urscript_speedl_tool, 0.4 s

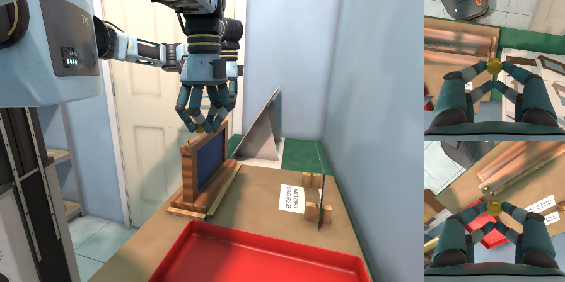R -14 102 435, 0 100 0, 78 0 62, 20, tips 19 -18 131, 19 18 131, -19 7 127, -19 -6 127. L 50 103 738, 0 100 0, 22 0 98, 20, tips 19 18 131, 19 -18 131, -19 -7 127, -19 6 127. Base. Camera 328, 0 29 96, 100 1 0

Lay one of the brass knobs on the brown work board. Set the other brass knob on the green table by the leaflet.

speedl(in_tool([-0.085, 0.065, 0.033, 0.01, 0.00, 1.70]), a=5) # right
rq_move(244) # right
set_thumb([0.000, -0.003, 0.000]) # right
set_index([0.000, 0.002, 0.000]) # right
set_middle([0.000, 0.003, 0.000]) # right
set_ring([0.000, -0.003, 0.001]) # right
speedl(in_tool([0.081, 0.099, 0.043, 0.01, -0.01, 1.72]), a=5) # left
rq_move(244) # left
set_thumb([0.000, 0.000, 0.000]) # left
set_index([0.000, -0.003, 0.000]) # left
set_middle([0.000, 0.000, 0.000]) # left
set_ring([0.000, 0.000, 0.000]) # left
set_base([0.000, 0.000, 0.000])
